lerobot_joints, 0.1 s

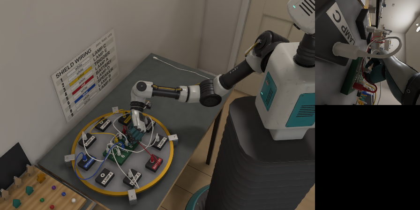R joints 28 10 72 70 -88 -142, 561 -121 78, 65 47 -60, -58 82 1, 5, tips 15 33 124, 16 62 125, 7 44 71, -10 40 63, -21 40 57. Torso joints 434. Base. Camera 484 681 1142, -5 -69 -72, -100 7 0
{"j1.pos": 28.1, "j2.pos": 10.0, "j3.pos": 72.3, "j4.pos": 70.0, "j5.pos": -87.7, "j6.pos": -142.1, "grip.pos": 6, "thumb_x.pos": 14.5, "thumb_y.pos": 32.7, "thumb_z.pos": 124.1, "index_x.pos": 15.6, "index_y.pos": 62.4, "index_z.pos": 125.3, "middle_x.pos": 6.6, "middle_y.pos": 43.6, "middle_z.pos": 70.6, "ring_x.pos": -9.9, "ring_y.pos": 40.2, "ring_z.pos": 62.8, "little_x.pos": -21.3, "little_y.pos": 40.1, "little_z.pos": 56.7, "t1.pos": 434.2, "forward.pos": 0.0, "left.pos": 0.0, "turn_left.pos": 0.0}

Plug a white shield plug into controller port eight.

{"j1.pos": 28.2, "j2.pos": 10.1, "j3.pos": 72.4, "j4.pos": 70.0, "j5.pos": -87.7, "j6.pos": -142.1, "grip.pos": 13, "thumb_x.pos": 15.5, "thumb_y.pos": 27.7, "thumb_z.pos": 124.1, "index_x.pos": 14.5, "index_y.pos": 66.2, "index_z.pos": 124.8, "middle_x.pos": 6.6, "middle_y.pos": 43.6, "middle_z.pos": 72.5, "ring_x.pos": -9.9, "ring_y.pos": 40.0, "ring_z.pos": 64.8, "little_x.pos": -20.9, "little_y.pos": 39.0, "little_z.pos": 59.1, "t1.pos": 434.2, "forward.pos": -0.1, "left.pos": 0.0, "turn_left.pos": 0.0}
